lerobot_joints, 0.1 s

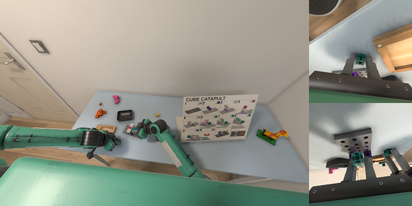R joints 8 -1 -42 100 33 -65 144, 443 175 823, 18 75 -64, -97 23 0, 19. L joints 57 72 -109 130 25 -42 44, 366 269 797, 32 -27 -91, 66 75 1, 28. Torso joints 700. Base. Head 6 50. Camera 130 11 1486, 64 7 -77, 11 -99 0
{"right_j1.pos": 8.1, "right_j2.pos": -1.4, "right_j3.pos": -42.0, "right_j4.pos": 100.4, "right_j5.pos": 32.6, "right_j6.pos": -64.9, "right_j7.pos": 144.2, "right_grip.pos": 18, "left_j1.pos": 56.7, "left_j2.pos": 71.6, "left_j3.pos": -109.1, "left_j4.pos": 130.0, "left_j5.pos": 25.0, "left_j6.pos": -41.9, "left_j7.pos": 43.7, "left_grip.pos": 25, "t1.pos": 699.8, "forward.pos": 0.0, "left.pos": 0.0, "turn_left.pos": 0.0, "pan.pos": 6.3, "tilt.pos": 50.0}

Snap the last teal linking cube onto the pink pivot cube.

{"right_j1.pos": 8.2, "right_j2.pos": -1.4, "right_j3.pos": -41.9, "right_j4.pos": 100.4, "right_j5.pos": 32.6, "right_j6.pos": -64.9, "right_j7.pos": 144.2, "right_grip.pos": 0, "left_j1.pos": 56.8, "left_j2.pos": 71.6, "left_j3.pos": -109.2, "left_j4.pos": 130.0, "left_j5.pos": 25.1, "left_j6.pos": -41.9, "left_j7.pos": 43.6, "left_grip.pos": 23, "t1.pos": 699.8, "forward.pos": 0.0, "left.pos": 0.0, "turn_left.pos": 0.0, "pan.pos": 6.3, "tilt.pos": 50.0}
